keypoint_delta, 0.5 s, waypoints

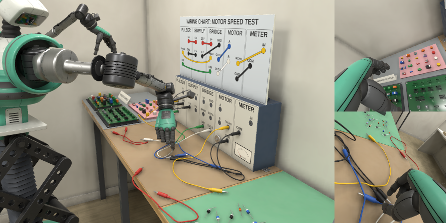R 16 458 991, 11 99 -1, -7 -1 -100, 8, tips 15 30 124, 15 63 125, 7 44 74, -10 40 66, -22 39 59. L -321 157 1489, 0 100 0, -70 0 -71, 96, tips 15 12 123, 21 -106 124, 4 -106 125, -13 -107 122, -28 -104 102. Base. Camera 510, 0 31 95, 100 1 0

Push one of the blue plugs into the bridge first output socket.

R514509501498501498500501507t500500500i500500500m500500500r500500500l501500500 L500500501 B500500500
